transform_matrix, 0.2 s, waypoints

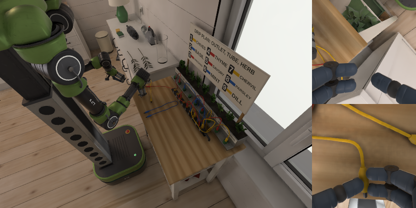R 369 63 786, -7 -2 -100, 18 -98 0, 3, tips 0 -9 126, 12 11 131, -12 11 130. L 271 211 839, 44 -21 -87, -52 73 -44, 17, tips 0 18 130, 12 -17 130, -12 -17 130. Base. Camera 244 -739 1608, 18 62 -77, 92 -38 -9
right matrix: 0.981 0.181 -0.066 0.369 0.181 -0.983 -0.015 0.063 -0.068 0.003 -0.998 0.786; gripper: 0.003; thumb: 0.000 -0.009 0.126; index: 0.012 0.011 0.131; middle: -0.012 0.011 0.130
left matrix: -0.729 -0.521 0.444 0.271 -0.650 0.729 -0.213 0.211 -0.213 -0.444 -0.870 0.839; gripper: 0.017; thumb: 0.000 0.018 0.130; index: 0.012 -0.017 0.130; middle: -0.012 -0.017 0.130
base: 0.000 0.000 0.000

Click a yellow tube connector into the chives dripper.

right matrix: 0.982 0.176 -0.072 0.370 0.175 -0.984 -0.017 0.061 -0.074 0.004 -0.997 0.768; gripper: 0.000; thumb: 0.000 0.003 0.117; index: 0.012 -0.002 0.123; middle: -0.012 -0.001 0.123
left matrix: -0.729 -0.520 0.445 0.271 -0.650 0.730 -0.212 0.211 -0.214 -0.444 -0.870 0.839; gripper: 0.018; thumb: 0.000 0.018 0.129
